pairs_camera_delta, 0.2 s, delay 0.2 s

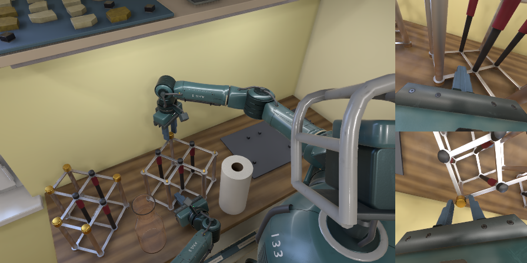R -103 8 1041, 0 72 69, -54 58 -61, 35. L -73 241 1027, -54 -33 77, 82 -40 41, 0. Base. Camera 906, -1 -73 -69

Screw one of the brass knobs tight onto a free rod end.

R: position x=+0 y=+1 z=+1 rotation rx=+0.0 ry=+0.3 rz=+0.2 grip=-18 | L: position x=+0 y=+8 z=+4 rotation rx=-1.3 ry=+0.5 rz=-0.7
